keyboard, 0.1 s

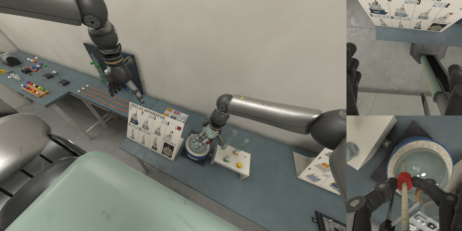R 215 641 330, -1 100 -3, -95 -1 -30, 16, tips 0 -17 144, 23 87 141, 0 16 146, -23 86 142. L -205 344 402, 0 100 0, 90 0 -43, 126, tips 0 76 145, 23 -74 147, 0 -74 147, -23 -74 147. Base. Camera 832, 0 77 64, 100 0 0

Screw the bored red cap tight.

R> e2 x4 thumb 0 -6 2 index 0 -1 1 middle 0 10 4
